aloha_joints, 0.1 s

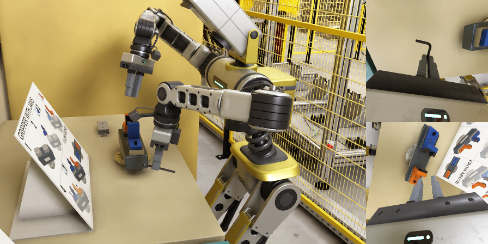R joints 129 39 -101 117 -69 74 131, 385 -76 217, 26 20 -94, 76 56 33, 22. L joints 122 61 -115 129 -83 76 43, 370 209 98, 17 -7 -98, -38 -93 0, 5. Torso joints 359. Base. Camera 607 1196 611, -28 -89 -36, -96 29 3
[2.125, 1.058, -2.002, 2.249, -1.454, 1.320, 0.756, 0.04, 2.256, 0.673, -1.758, 2.043, -1.199, 1.297, 2.280, 0.20, 0.359, 0.000, 0.000, 0.000]

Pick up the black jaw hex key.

[2.164, 1.064, -1.882, 2.268, -1.369, 1.242, 0.475, 0.00, 2.177, 0.724, -1.581, 1.998, -1.116, 1.197, 1.830, 0.22, 0.360, 0.000, 0.000, 0.000]
